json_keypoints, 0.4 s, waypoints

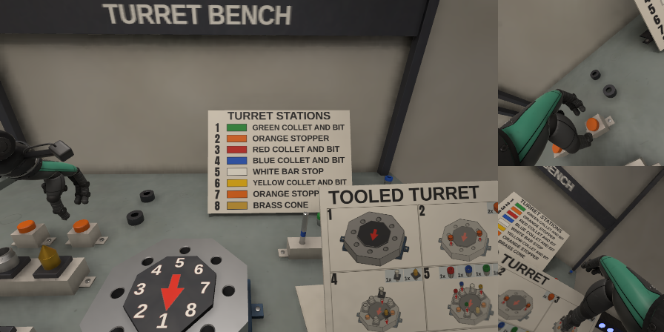R 459 -404 306, 42 0 -91, 91 -1 42, 96, tips 15 -12 123, 21 106 124, 4 106 125, -13 107 122, -28 104 102. L 648 386 114, -2 0 -100, -100 -1 2, 43, tips 15 -18 124, 24 -76 125, 7 -76 125, -10 -40 66, -21 -39 60. Base. Head -1 15. Camera 185 -2 442, 90 -2 -44, -2 -100 0
{"right": {"points": [408.2, -404.1, 414.3, 406.4, -404.1, 281.0, 511.5, -404.8, 330.0], "thumb": [14.9, -12.0, 123.1], "index": [21.1, 105.7, 124.2], "middle": [4.0, 106.3, 125.3], "ring": [-12.5, 106.7, 121.6], "little": [-28.1, 104.4, 102.2]}, "left": {"points": [649.5, 385.9, 233.6, 616.3, 385.4, 114.1, 679.0, 385.8, 113.1], "thumb": [15.3, -18.1, 124.0], "index": [23.8, -75.8, 125.0], "middle": [6.6, -75.9, 124.9], "ring": [-10.0, -39.9, 66.4], "little": [-20.9, -38.9, 59.7]}, "base": [0.0, 0.0, 0.000], "head": [-0.024, 0.262]}

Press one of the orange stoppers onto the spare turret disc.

{"right": {"points": [407.9, -404.3, 414.4, 406.0, -404.3, 281.1, 511.1, -405.0, 330.1]}, "left": {"points": [654.9, 390.6, 221.2, 622.5, 390.3, 101.4, 685.8, 390.7, 101.0], "thumb": [15.4, -17.6, 124.1], "index": [23.8, -76.2, 125.1], "middle": [6.8, -76.0, 124.8], "ring": [-10.1, -39.9, 66.5], "little": [-20.7, -38.9, 59.8]}}
